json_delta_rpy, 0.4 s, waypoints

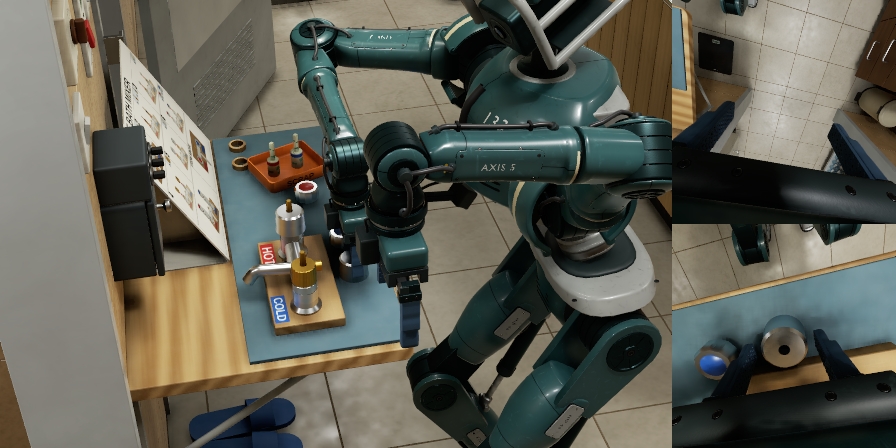R 325 -76 44, 0 0 -100, 1 100 0, 68. L 371 466 395, 0 0 -100, 0 100 0, 110. Base. Camera 601 1456 1263, -13 -80 -59, -98 19 -4

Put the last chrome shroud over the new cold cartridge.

{"right": {"position": {"x": 0.0, "y": 0.3, "z": -19.6}, "rotation": {"roll": 0.1, "pitch": -0.1, "yaw": 0.0}}, "left": {"position": {"x": -0.1, "y": 0.1, "z": 0.0}}, "base": {"forward": -0.2, "left": -0.1, "turn_left": 0.0}}
